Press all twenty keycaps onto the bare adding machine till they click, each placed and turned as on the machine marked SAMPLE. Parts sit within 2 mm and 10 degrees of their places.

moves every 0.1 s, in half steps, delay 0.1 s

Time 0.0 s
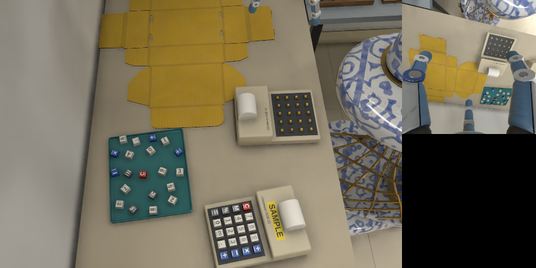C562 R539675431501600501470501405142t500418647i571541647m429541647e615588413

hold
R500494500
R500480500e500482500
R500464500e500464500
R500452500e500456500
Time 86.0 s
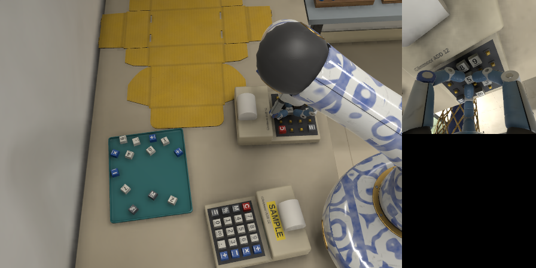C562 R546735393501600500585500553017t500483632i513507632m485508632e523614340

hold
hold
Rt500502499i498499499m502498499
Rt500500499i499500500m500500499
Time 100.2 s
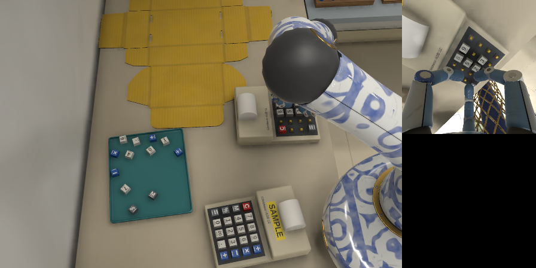C562 R547723390500600500599500511023t500481633i517509633m483510633e524609333

R404460445498472499500
R397476444500472500500e501496416
R394488441500472500500
R394498441498472499500
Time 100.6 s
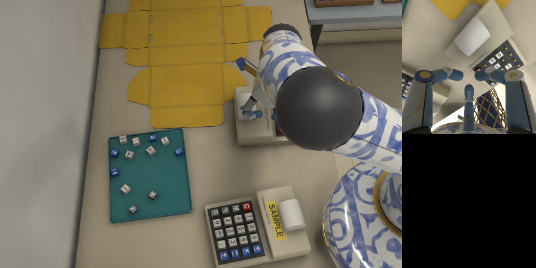C562 R526715379501600501595499531025t500480633i518510633m482510633e526604314

R394506441500472500500
R394512441499472502500
R397514440499472502500e489528463
R396518442499474502500e485534466
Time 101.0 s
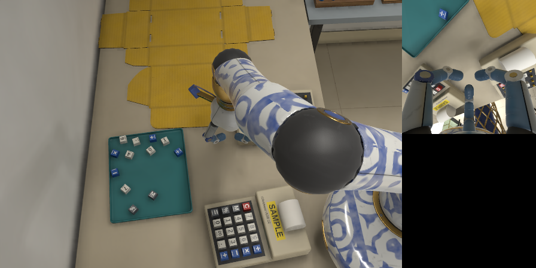C562 R503717366501600501586499550025t500480633i518510633m482510633e525607303

R396524442499474502500e482538474
R398530442499472502500e480542481
R401532446499472502500e479546487
R403538446499472504500e477552493
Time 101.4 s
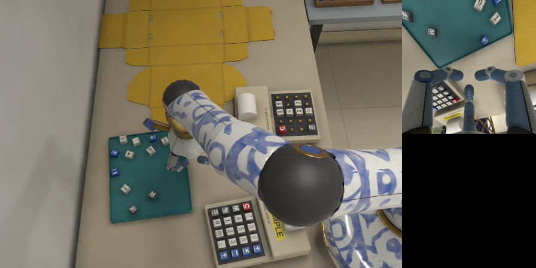C562 R480722353502600501574498567025t500480633i518510633m482510633e521616296

R406544450499472504500
R418546457499474502500
R437544469501478503500
R459538479500484504500
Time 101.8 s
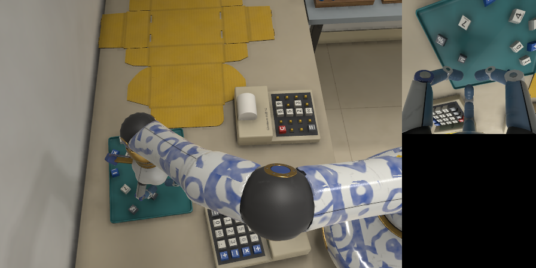C562 R462732343502600501559498581025t500480633i518510633m482510633e516629295

R480528492499490504500
R494518500
R497508501499498502500
R500502500
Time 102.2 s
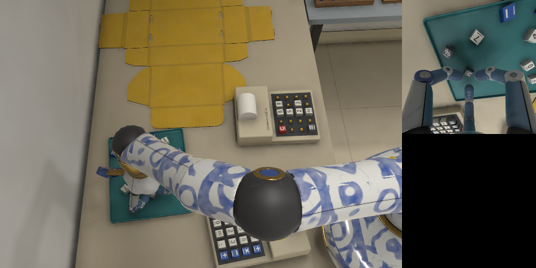C562 R457737341501600501554499584025t500480633i518510633m482510633e514634296

hold
hold
R502514501
R502526501
R502526501
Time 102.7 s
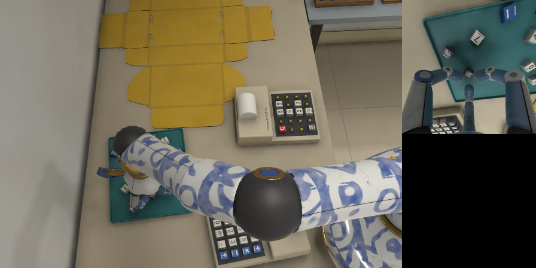C562 R458739341500600500554499584025t500480633i518510633m482510633e513635296

R502516501
hold
hold
R500500500
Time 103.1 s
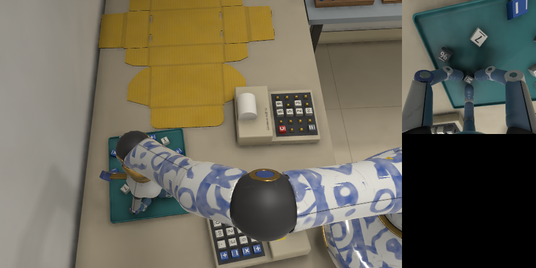C562 R458743341500600500554499584025t500480633i518510633m482510633e513637297

hold
Rt500504500i497499500m503498500
Rt500506500i495498500m504497500
Ri495497500m504497500
Rt500505500i495497500m505497500
Rt500500499i499499499m502499499
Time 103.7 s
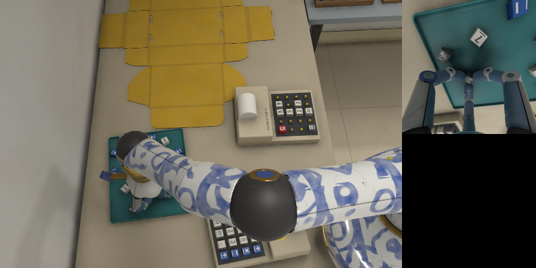C562 R458743341500600501554499584017t500485633i514509633m485508633e513637297

Rt500502497i496497496m505498496
R500498500t500503496i494496495m506497495
R500488500i494497496
R504474501500498500500
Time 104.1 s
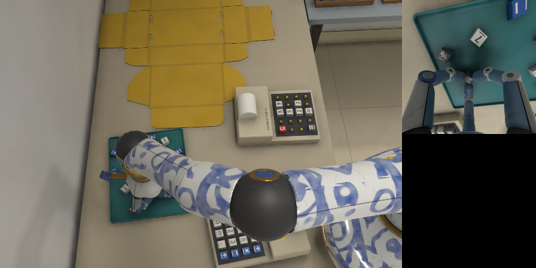C562 R458742341500600500554499584017t500484632i515508633m486508633e513637297

R515454506500488500500t500503498
R531440514500474500500e518446492
R560436528500456500500e525432497
R586438538500438500500e535412510
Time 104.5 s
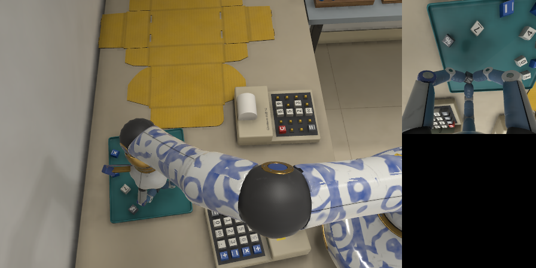C562 R463732343500600500541500591017t500484632i515508633m486508633e515629296

R602448547501430498500
R606458548501432498500
R609466550501430498500
R610472552501430496500
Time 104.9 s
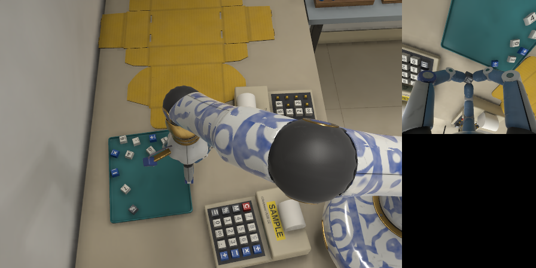C562 R484721353499600500492500600017t500484632i515508633m486508633e524610301

R614480554501430496500
R612486553501430498500
R612492553501430498500
R614498554501430496500e545462565
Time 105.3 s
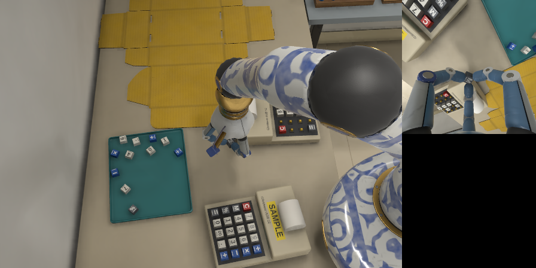C562 R509717364499600500442499582017t500484632i515508633m486508633e534595314

R614506554501432496500t500503499i493498496e542474568
R613518551501430498500e540482578
R601532549501430498500
R591546542503432499500
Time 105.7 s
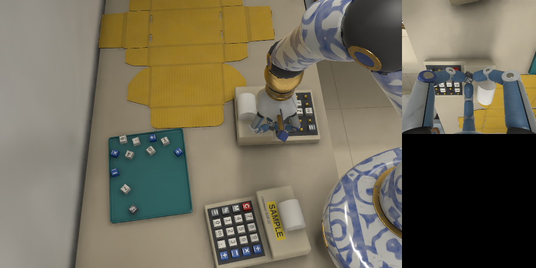C562 R533720375499600500409500542016t500485632i514508633m485508633e544588330

R565554530503440499500
R540552518501450498500
R519540507501466498500
R506524502500484500500
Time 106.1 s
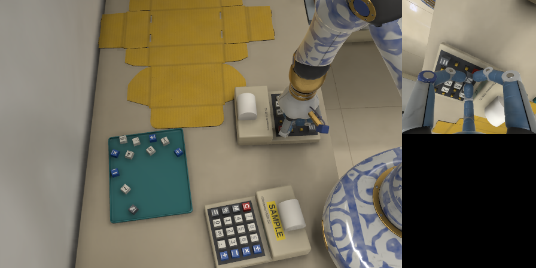C562 R545731381500600500400500501016t500485632i514508633m485508633e549591349

R502512501500494500500
R500504500
hold
hold
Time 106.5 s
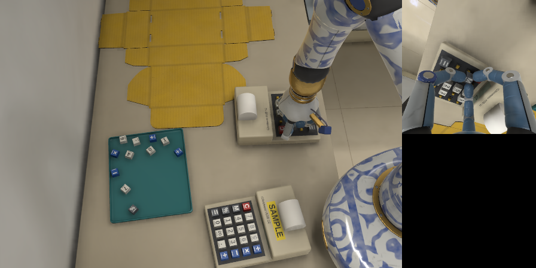C562 R545733381500600500400500496016t500485633i514508633m485508633e549593354

R503502499
R503506499
R503512499
R500514500
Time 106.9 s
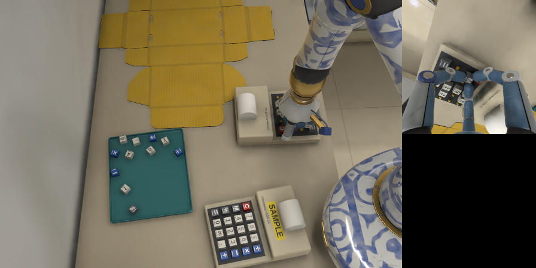C562 R546734380500600500400500497017t500485633i514508633m485508633e550594354

R500512500
R500506500
R500502500
hold
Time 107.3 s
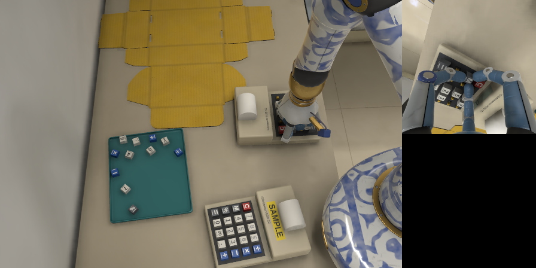C562 R546736380500600500400500497017t500485632i514508633m485508633e549595357

hold
Rt500501500i496499498m503498498
Rt500501500i499500500m501500500
Rt500499500i501501500m499501500
Rt500498500i502501500m498501500
Rt500497500i503501500m498501500
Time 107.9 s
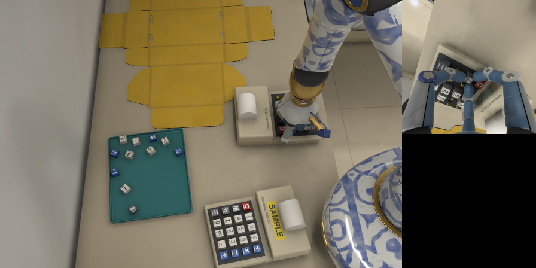C562 R546736380500600500400500497017t500484633i515509633m485508633e550595357

Ri502501500m498501500
Rt500498500m499501500
hold
R500496500
R500486500
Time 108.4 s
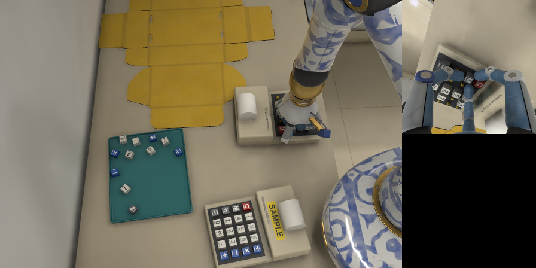C562 R546736380500600500400500497023t500481633i517510633m483510633e550595357

R500484500
hold
hold
hold
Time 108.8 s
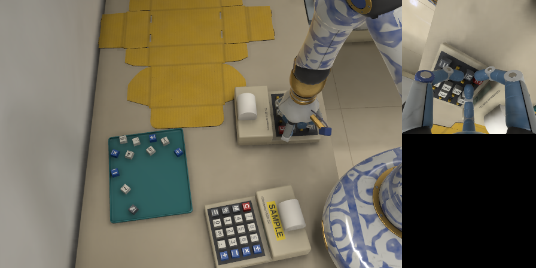C562 R546734381500600500400500497023t500481633i517510633m483510633e550594355

Rt500505500i495497500m505497500
R503500499
Rt500505500i495497500m505497500
R502502501t500504500i495497499m505497499
R500506500t500504500i495497499m505497499
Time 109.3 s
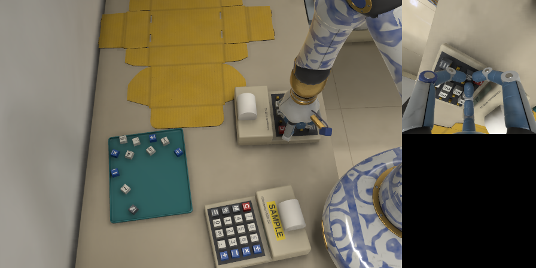C562 R546734380500600500400500497013t500486633i513507633m487507633e550594355

R500508500t500500499i498499499m502499499
R500510500t500501500i499499500m501499500
Rt500501499i499499499m501499499
Rt500504499i496498498m504498498
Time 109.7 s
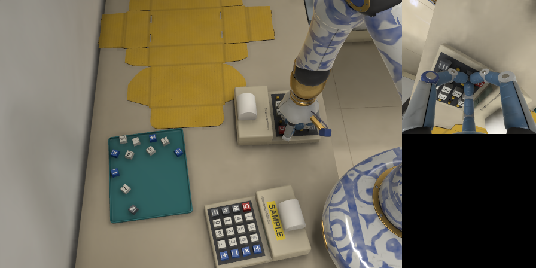C562 R546736381500600500400500497006t500488632i509505632m491505632e550595357

R500500500t500504498i495497497m505497497
hold
Ri496498498m504498498
Rt500502499
hold
Rt500503499
R500492500t500493501i507504501m494505501
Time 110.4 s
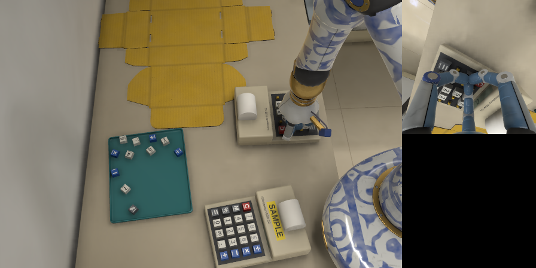C562 R546736381500600500400500497000t500491631i507504631m493503631e550595357

R500480500t500488501i511507501m489507501
R496464499500498500500
R486444499500494500500m493504501
R465432495500488500500
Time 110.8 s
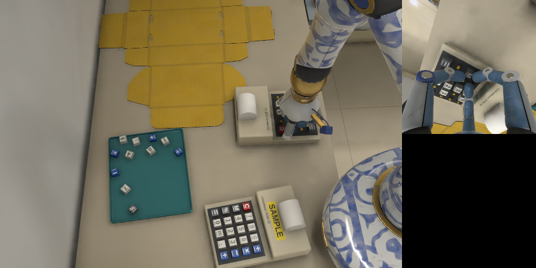C562 R546731381500600500400500496020t500481632i515509632m485508632e550592352

R440432489500484500500
R415446486500480500500
R401468484501478498500
R393488483499476497500
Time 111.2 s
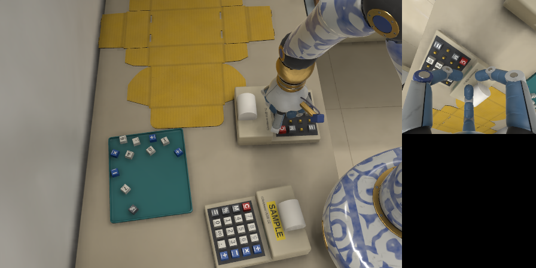C562 R534718379499600500401500485025t500479632i518511632m482510632e550586338

R391502482498476499500
R391514482499478502500e446536483
R393522483501478503500
R395530482501478503500
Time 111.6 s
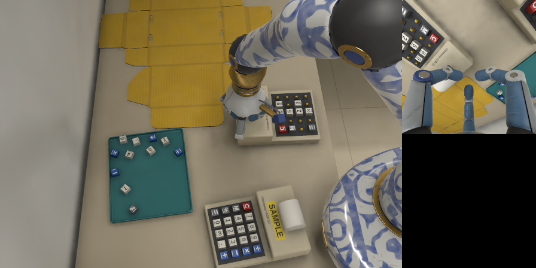C562 R511717375501600500405501468025t500479632i518511632m482510632e540592332

R399536484499478502500
R401542484499478502500
R401548484501478503500
R415550486501480503500
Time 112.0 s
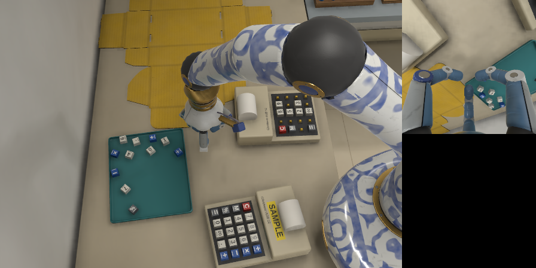C562 R488725371502600500412501453025t500479632i518511632m482510632e528604331

R435548489499482502500
R457542494499486502500
R479530498501492503500
R494518500
